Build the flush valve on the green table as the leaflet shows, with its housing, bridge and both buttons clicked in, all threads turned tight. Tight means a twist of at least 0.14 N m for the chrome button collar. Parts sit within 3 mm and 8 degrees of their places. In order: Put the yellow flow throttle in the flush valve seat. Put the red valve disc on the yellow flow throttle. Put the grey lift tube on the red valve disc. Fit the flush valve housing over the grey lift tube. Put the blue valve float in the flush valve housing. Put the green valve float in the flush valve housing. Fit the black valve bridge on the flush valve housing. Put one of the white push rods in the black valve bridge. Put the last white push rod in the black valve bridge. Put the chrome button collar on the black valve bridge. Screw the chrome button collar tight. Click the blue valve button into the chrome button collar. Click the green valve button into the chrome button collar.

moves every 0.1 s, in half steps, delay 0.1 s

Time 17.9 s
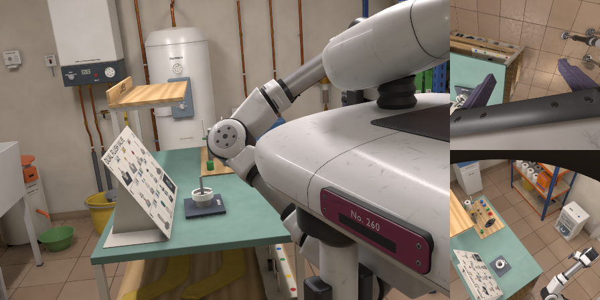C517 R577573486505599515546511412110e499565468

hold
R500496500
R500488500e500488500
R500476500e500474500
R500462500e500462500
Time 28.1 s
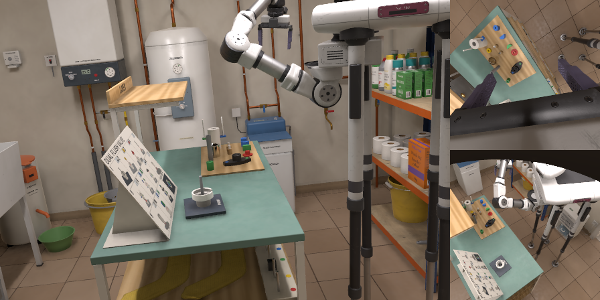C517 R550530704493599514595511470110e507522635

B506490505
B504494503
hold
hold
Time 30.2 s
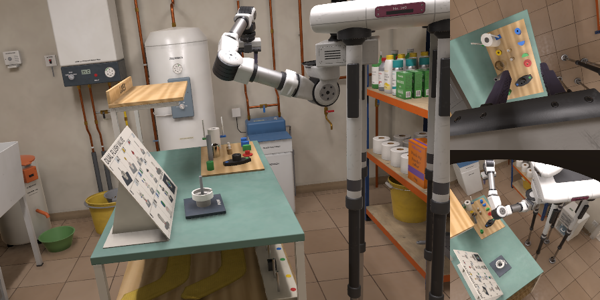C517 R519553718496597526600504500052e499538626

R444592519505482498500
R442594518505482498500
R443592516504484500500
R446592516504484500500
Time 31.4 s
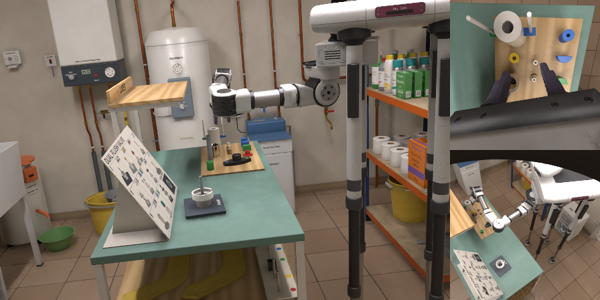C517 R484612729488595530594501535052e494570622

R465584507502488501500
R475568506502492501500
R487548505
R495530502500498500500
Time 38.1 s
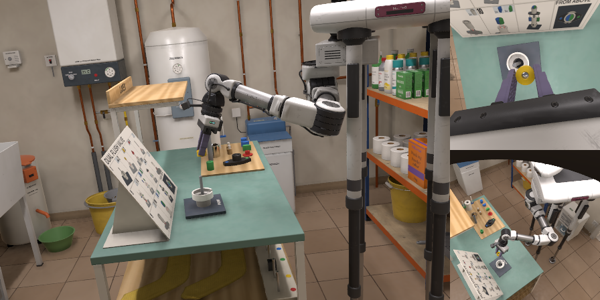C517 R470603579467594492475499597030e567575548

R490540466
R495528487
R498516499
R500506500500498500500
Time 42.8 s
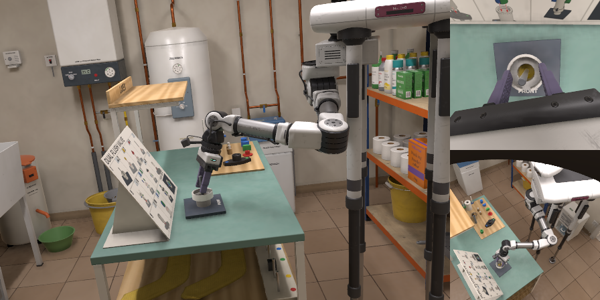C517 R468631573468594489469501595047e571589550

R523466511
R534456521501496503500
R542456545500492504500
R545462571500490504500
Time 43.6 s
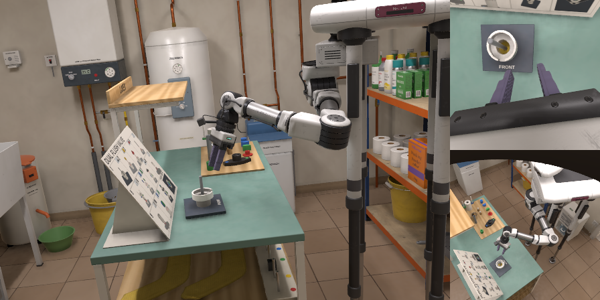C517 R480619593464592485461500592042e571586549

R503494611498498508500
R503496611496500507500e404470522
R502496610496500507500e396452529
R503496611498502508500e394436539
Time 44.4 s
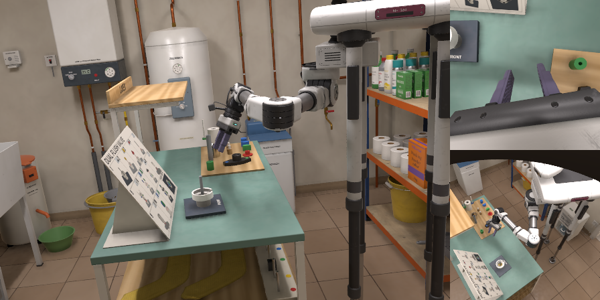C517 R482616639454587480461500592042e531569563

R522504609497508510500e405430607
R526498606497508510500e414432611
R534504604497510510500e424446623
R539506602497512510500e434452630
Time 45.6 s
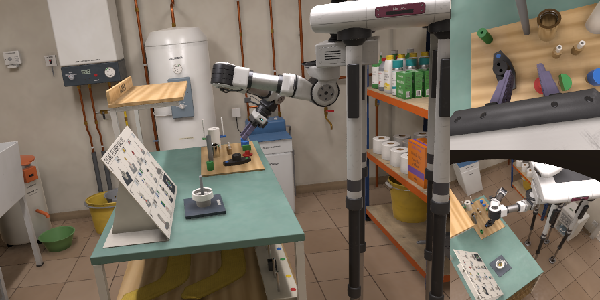C517 R508623701430571494491500600042e495548640

R519540520501510503500
R507528508500506500500
R502514501
hold
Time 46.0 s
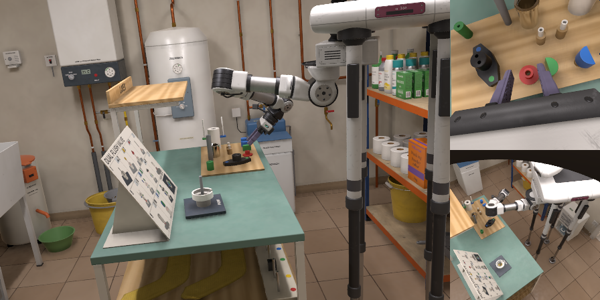C517 R513631707428569500500500600042e495554650

hold
R500500500
R500502500
R497506501
R495510502
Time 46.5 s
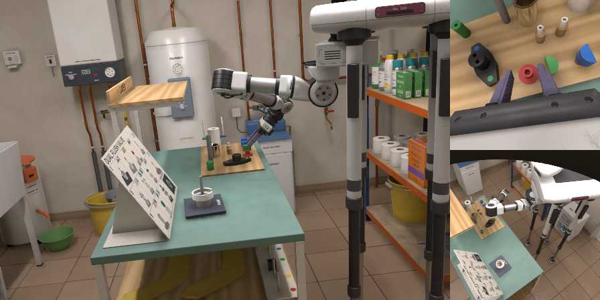C517 R513632707428570501501500600042e495554650

R490520502
R488530501500498500500
R487536500
R487534500
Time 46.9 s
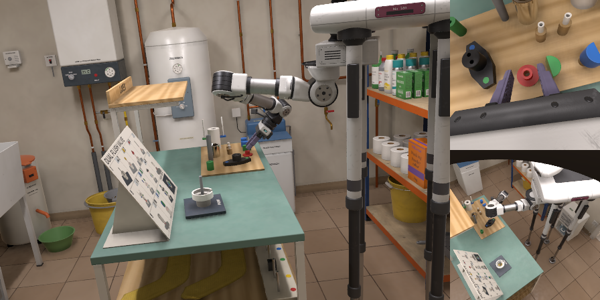C517 R510637707428570500500500600042e494556650

R490526502
R495518502
hold
hold
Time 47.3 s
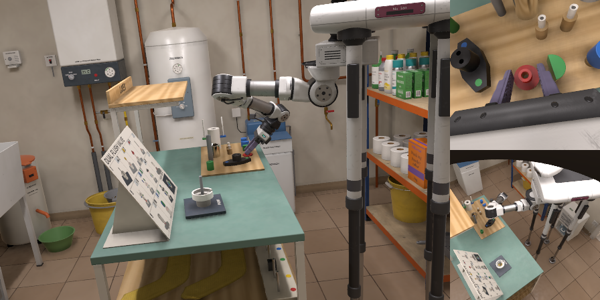C517 R509642707428569500500500600042e494560651

hold
R498500499501500498474
hold
R500500500500500500500
hold
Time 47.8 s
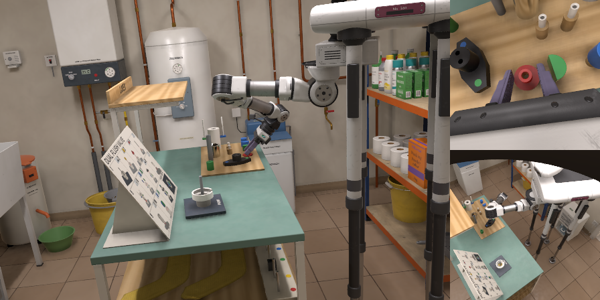C517 R508642707429570500500500600035e494560650

hold
hold
R500496500
R500490500
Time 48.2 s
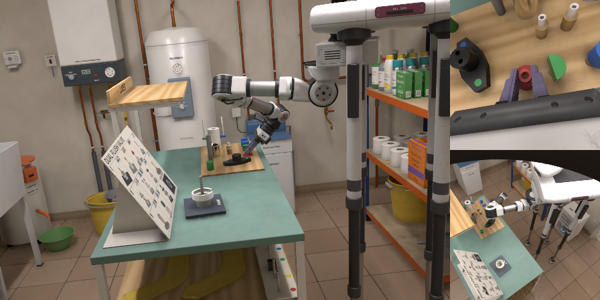C517 R509642707428570500500500600021e494560650

R500480500
R498470499
R498468499
R498474499
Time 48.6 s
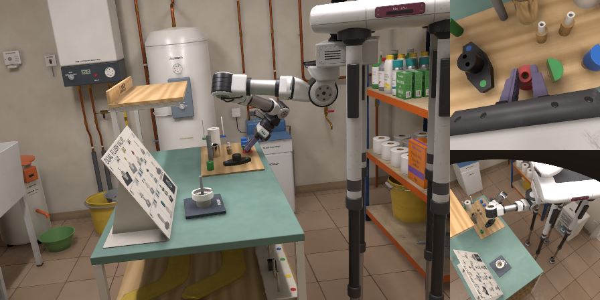C517 R508637707428570500500500600021e494558649

R500484500
hold
hold
hold
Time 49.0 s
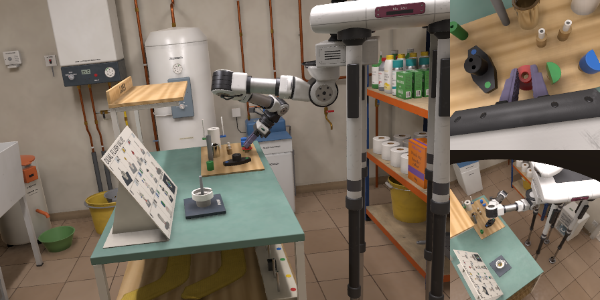C517 R508634707428570500500500600021e494555648

R499490497
R496478494500498500500
R488462479500490500500
R477452460500480500500e505464458
R463450435500472500500
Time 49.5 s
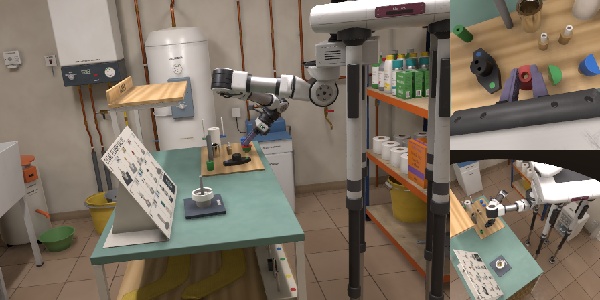C517 R508630705429570498497500600021e494552645

R452452416499468502500
R447460405499468502500
R445468399500470500500
R446472397500474500500
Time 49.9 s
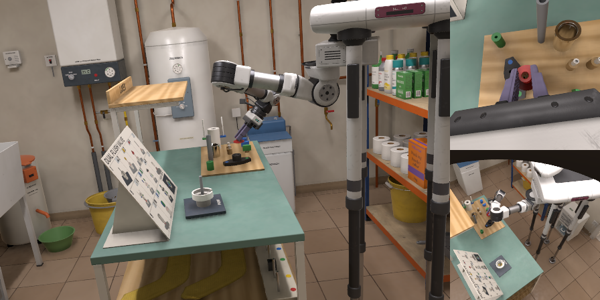C517 R499621690430570483476500597021e496545628

R448476397500476500500
R451480396500478500500
R452482394500478500500
R455482393499478502500
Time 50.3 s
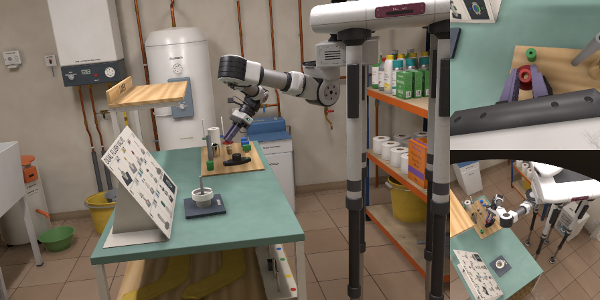C517 R488616668435570472460500591021e504539604

R459482393499480502500e561508399
R464482391500482500500e569516396
R471484387500484500500e580502406
R478482387499486502500e586506411
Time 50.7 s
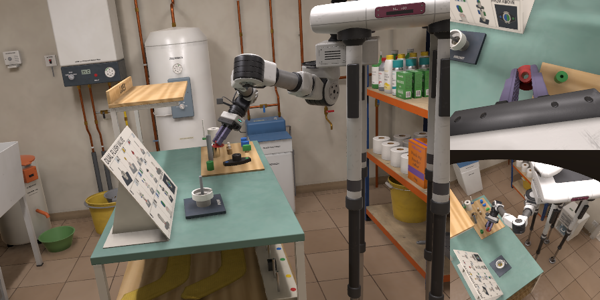C517 R479612646440571463447500585021e517539583

R487482386499488502500e594522413
R491484386500490500500e602518419
R497486385500494500500e611500437
R500484386499496502500e620494441
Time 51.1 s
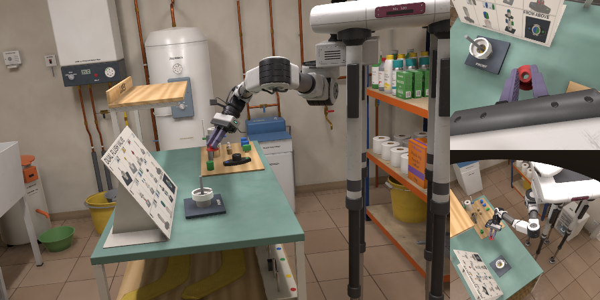C517 R476609622443571457440500580021e537541564

R505486386e624528443
R506490387499502502500e630536448
R507494385500506500500e631526464
R507502390498514499500e634514477
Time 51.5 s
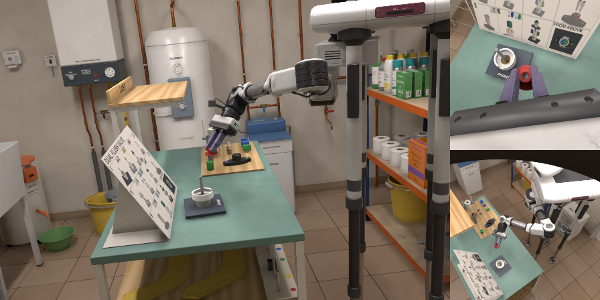C517 R476606598444570457439499579021e562545552

R507508405499516502500e614514489
R503508444499510502500e566510497
R500502482500504500500
R499500502
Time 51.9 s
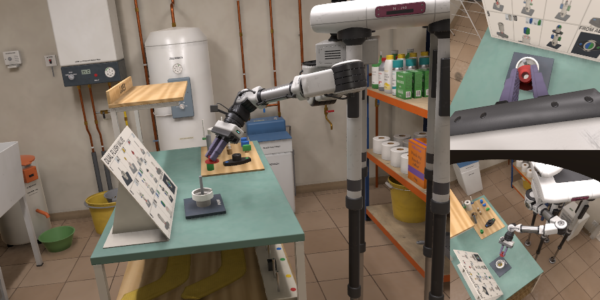C517 R477607579440570462446499584021e585547549

hold
hold
R498500504 B500500501
R496502507500502500500 B500499504
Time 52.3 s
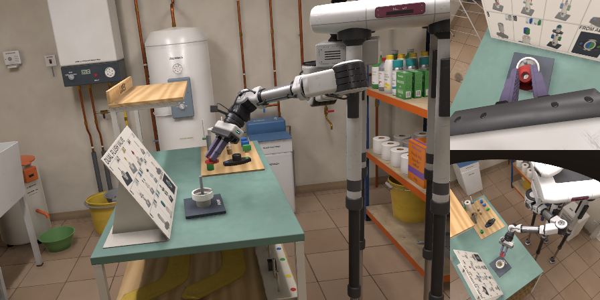C517 R477607579440570462446500584021e585547549

R496500513 B500498507
R494500517500504500500 B500497509
R492500521500506500500 B500497511
R490500524500506500500 B500496514
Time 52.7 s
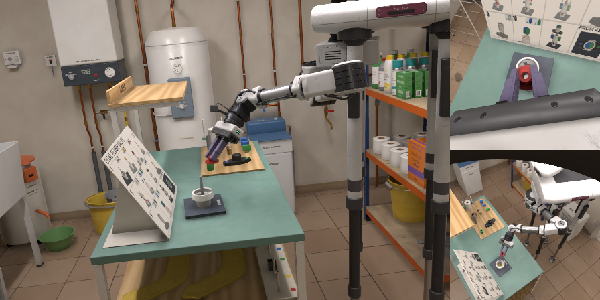C517 R477607579440570462446500584021e584548549

R488500530500506500500 B500496517
R488500534500508500500 B500495519
R487500536500508500500 B500495520
R486500538500510500500 B500494521
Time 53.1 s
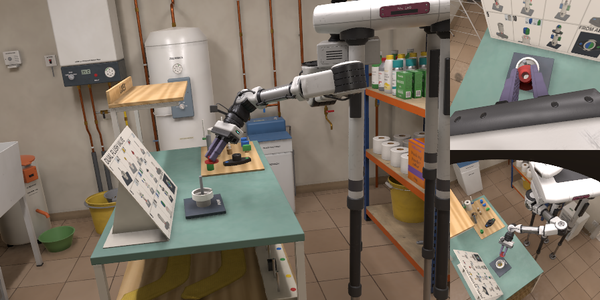C517 R477607579440570462446500584021e583548548

R485500539500510500500 B500494522
R484500541500510500500 B500493524
R483500543500510500500e466494501 B501493524
R483500543500510500500 B501493525
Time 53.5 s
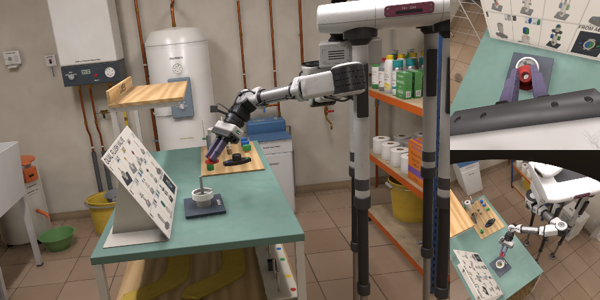C517 R477607579440570462447500585021e583548547

R483500543500510500500 B500494524
R484500541500510500500 B500494524
R487498540500510500500 B500494523
R485500539500508500500 B500493523
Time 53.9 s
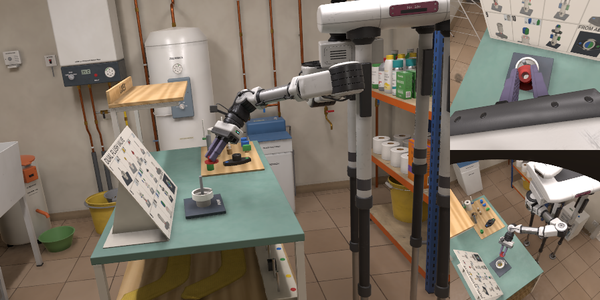C517 R477607579440570462447500585021e581548545

R486502538500508500500 B500494521
R487500536500508500500 B500494520
R489500532500508500500 B500495518
R489500528500506500500e478494500 B500496516
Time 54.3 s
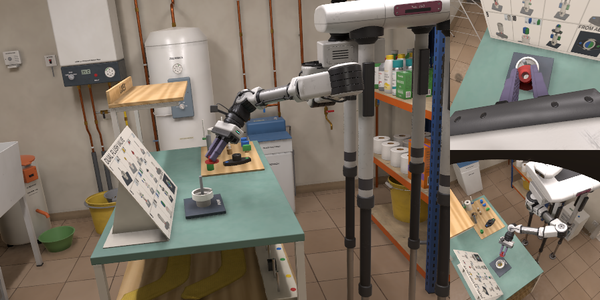C517 R477607579440570462447500585021e580548544

R491500522500506500500e481494502 B500497513
R492500516e484496501 B500497511
R496500513502502501500 B500497508
R496500512500502500500 B500498506
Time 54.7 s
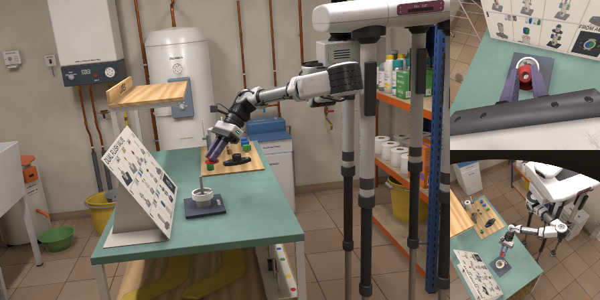C517 R477607579440570462447500584021e579548543

R497500505500502500500
hold
hold
hold
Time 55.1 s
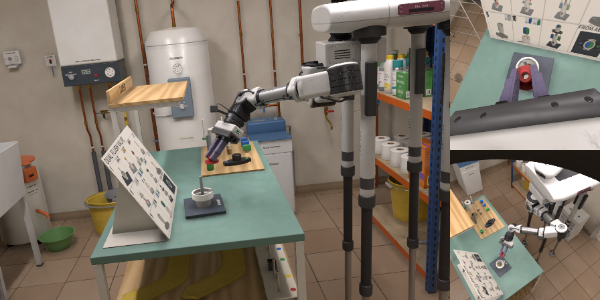C517 R477607579440570462447500585021e579548543

R496504498
R490508493500502500500
R480514486
R474518480501504498500
